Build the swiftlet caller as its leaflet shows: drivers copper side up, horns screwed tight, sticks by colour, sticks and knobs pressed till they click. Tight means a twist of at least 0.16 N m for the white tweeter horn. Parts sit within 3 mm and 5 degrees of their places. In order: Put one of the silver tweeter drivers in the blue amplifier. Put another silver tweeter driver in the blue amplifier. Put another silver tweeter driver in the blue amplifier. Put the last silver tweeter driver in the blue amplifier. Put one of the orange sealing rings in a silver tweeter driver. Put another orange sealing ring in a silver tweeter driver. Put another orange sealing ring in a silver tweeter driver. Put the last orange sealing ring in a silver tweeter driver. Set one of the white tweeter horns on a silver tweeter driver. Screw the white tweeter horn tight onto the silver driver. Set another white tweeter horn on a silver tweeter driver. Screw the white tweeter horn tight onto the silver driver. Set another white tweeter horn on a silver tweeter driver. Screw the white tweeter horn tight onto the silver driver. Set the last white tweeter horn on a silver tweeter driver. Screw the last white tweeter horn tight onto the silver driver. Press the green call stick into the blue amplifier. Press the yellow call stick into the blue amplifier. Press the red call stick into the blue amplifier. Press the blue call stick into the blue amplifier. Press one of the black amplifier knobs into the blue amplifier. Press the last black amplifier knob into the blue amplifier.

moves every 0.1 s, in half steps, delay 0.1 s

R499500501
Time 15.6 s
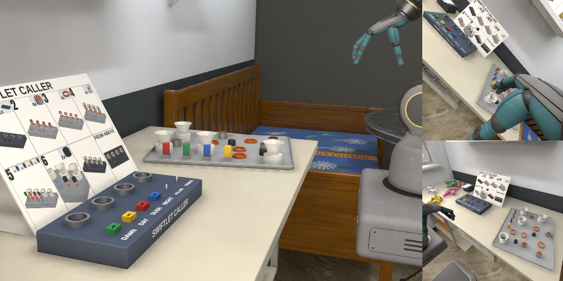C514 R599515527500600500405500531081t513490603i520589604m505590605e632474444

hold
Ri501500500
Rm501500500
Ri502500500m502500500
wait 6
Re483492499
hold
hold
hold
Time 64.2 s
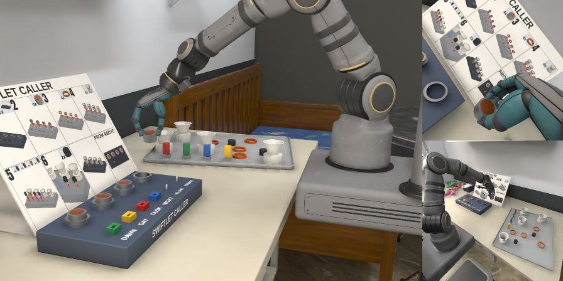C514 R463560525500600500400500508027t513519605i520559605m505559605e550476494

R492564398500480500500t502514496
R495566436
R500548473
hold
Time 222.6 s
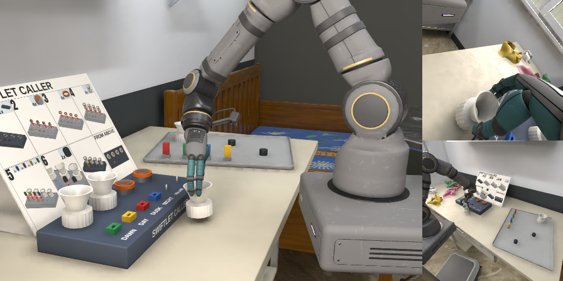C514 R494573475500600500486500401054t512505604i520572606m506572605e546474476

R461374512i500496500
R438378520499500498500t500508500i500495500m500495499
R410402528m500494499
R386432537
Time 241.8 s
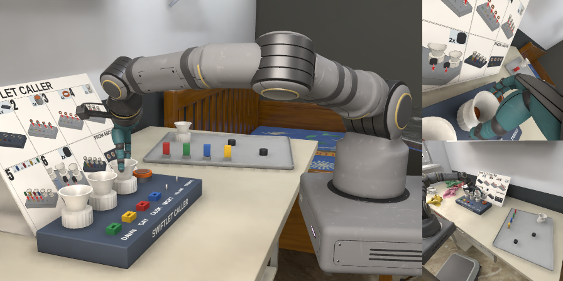C514 R454567487500600499480501598067t513499605i520578606m505579605e527509422

R503504501500370500500m500499500
R503504501500374500500
R500498500499382503500e538384680
R497490499500386504500
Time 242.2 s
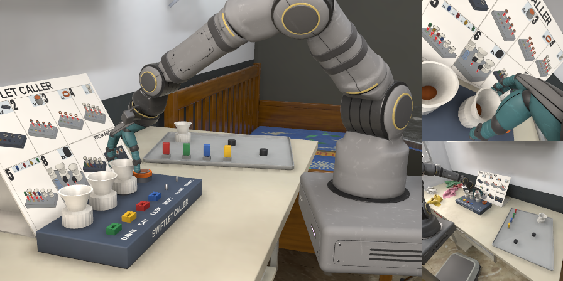C514 R455569487502600499419502558067t513499605i520578606m505579606e535486435

R496484500500390504500
R496484500498384505500e512486632
R494486501497376504500
R494490501496368505500
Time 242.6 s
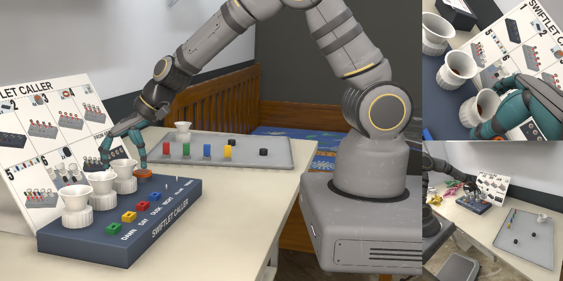C514 R455568487502600501400502497066t513500605i520578606m505579606e540476462

R496494502495364503500
R499496503496364502500
R501498502496366500500i500499500m500498500
R502500504497374499500t500503500i500496500m500495500
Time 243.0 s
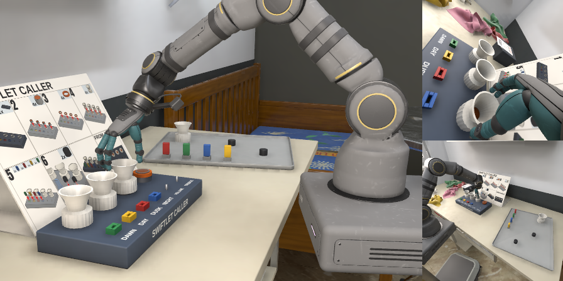C514 R454567487500600501431501428066t513500605i520578606m505579606e534483475

R502500504497388499500
R503500505499424498500i500496500m500495500
R502500504499460498500t500503500i500496500m500495500
Rm500495500
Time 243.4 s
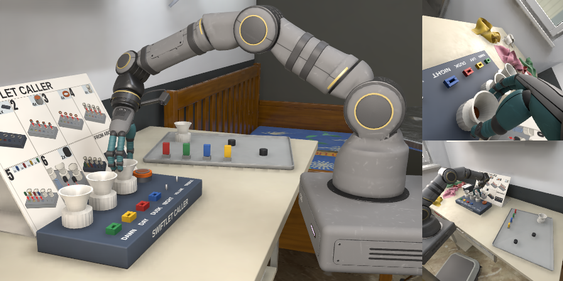C514 R454567487499600500483500401058t513502605i520574606m505573606e524497482

Ri500496500m500500499
Rt500503500i500501500
hold
R500500500500514500500t500498500i500501500
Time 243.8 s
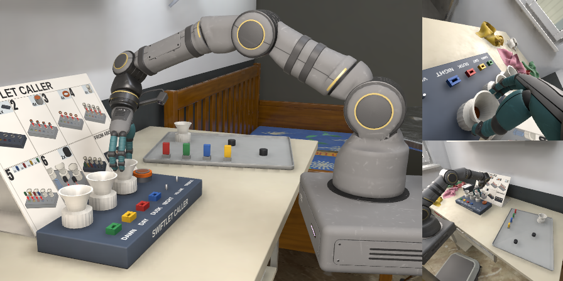C514 R454567487500600500486500401056t513505605i520573606m505573605e523499482

R500500500500546500500t500501500i500497500m500497500
R500498500500582500500t500506500i500495500m500495500e543428475
R502498499500612500500t500507500
R500498500500628500500t500507500i499496500m500496500
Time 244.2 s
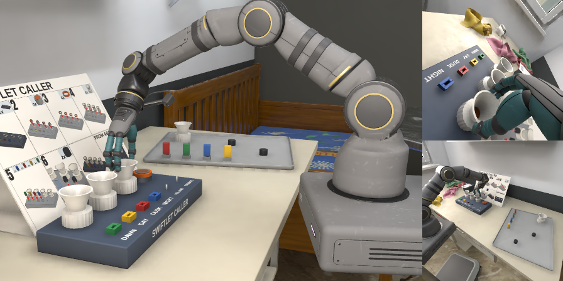C514 R454567487500600500458500409053t513506605i520571606m505571605e526493481

R501498502500636500500i499496500m500496500
R501498502500638500500t501507500
R503498501500640500500
R503500501502634499500
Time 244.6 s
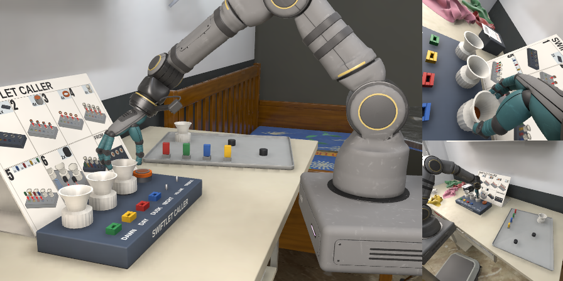C514 R454567487501600500406501465052t512506605i520571606m505570605e536480472

R503502501502624499500
R503502501503614501500e488520352
R501502502503616501500i499494500m500495499
R499496503504622500500t500503500
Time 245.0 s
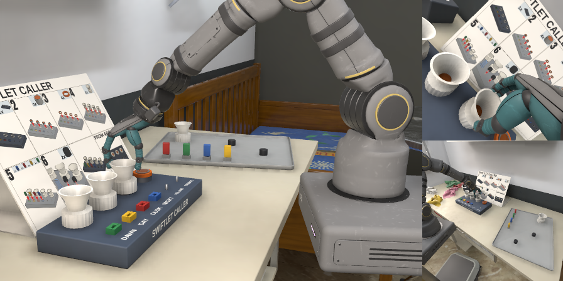C514 R455568487502600498406502535049t513510605i520572606m505571605e539477456

R496486500505630502500i499493500
R495484498507634501500
R494486497507636501500t500507499i500494499m500496499
R496490497506638499500t501507500i500496500m500497500
